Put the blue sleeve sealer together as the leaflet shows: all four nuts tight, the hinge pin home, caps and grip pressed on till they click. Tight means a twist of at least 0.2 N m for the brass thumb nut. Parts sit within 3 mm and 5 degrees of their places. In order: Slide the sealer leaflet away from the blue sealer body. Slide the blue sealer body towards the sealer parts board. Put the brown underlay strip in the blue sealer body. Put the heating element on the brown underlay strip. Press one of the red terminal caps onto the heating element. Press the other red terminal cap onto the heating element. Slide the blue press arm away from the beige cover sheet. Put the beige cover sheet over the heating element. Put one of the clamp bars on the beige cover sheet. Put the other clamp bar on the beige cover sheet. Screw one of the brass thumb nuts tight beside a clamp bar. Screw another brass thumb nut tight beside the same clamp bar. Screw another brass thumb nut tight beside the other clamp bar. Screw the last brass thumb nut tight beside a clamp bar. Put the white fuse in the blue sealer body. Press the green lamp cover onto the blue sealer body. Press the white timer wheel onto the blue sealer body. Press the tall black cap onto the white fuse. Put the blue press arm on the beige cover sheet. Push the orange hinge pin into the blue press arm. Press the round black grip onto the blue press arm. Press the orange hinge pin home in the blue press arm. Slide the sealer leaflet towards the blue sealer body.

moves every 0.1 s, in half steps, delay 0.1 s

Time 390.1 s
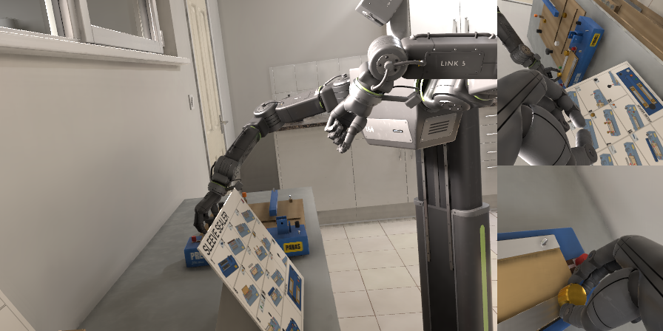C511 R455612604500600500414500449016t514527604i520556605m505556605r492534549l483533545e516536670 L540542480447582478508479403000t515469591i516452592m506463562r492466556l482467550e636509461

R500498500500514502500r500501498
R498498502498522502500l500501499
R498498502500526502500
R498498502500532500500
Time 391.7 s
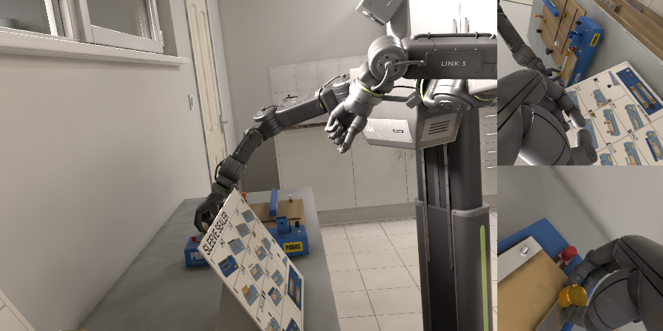C511 R455612603500600500401500488015t509528604i522554605m505556605r491536547l482535543e515539667 L541542480447582478508479403000t515469591i516452592m506463562r492466556l482467550e636509461

R498498502500530500500t513532483
R498498502500530500500
R498498502500522500500
Rt515532483m499484492
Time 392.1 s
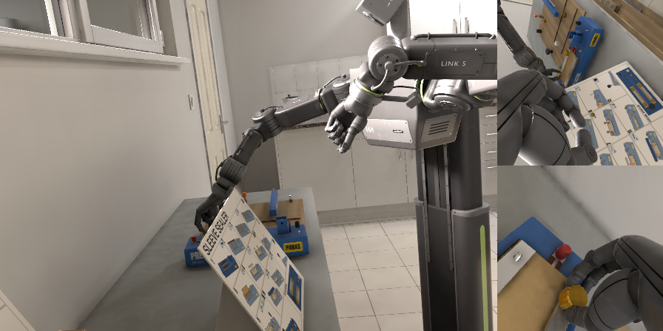C511 R455612603500600500400500504015t508528604i522553604m505556605r491536547l482535543e514540665 L541542480447582478508479403000t515469591i516452592m506463562r492466556l482467550e636510461

Rt516532483i496488495
hold
hold
Rt516533482
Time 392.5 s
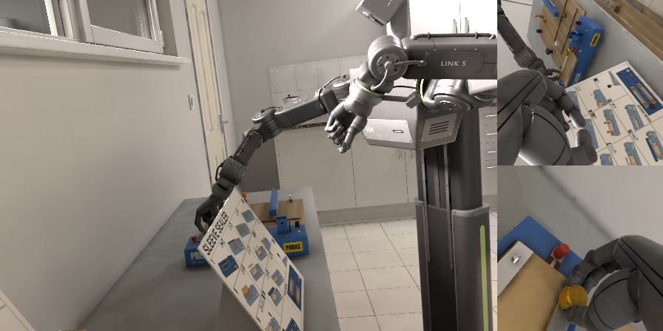C511 R455612603500600500400500507015t508528604i522553604m505556605r491536547l482535543e513540664 L541542480447582478508479403000t515469591i516452592m506463562r492466556l482467550e636509461

hold
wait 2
Rt515533482i496487495
hold
hold
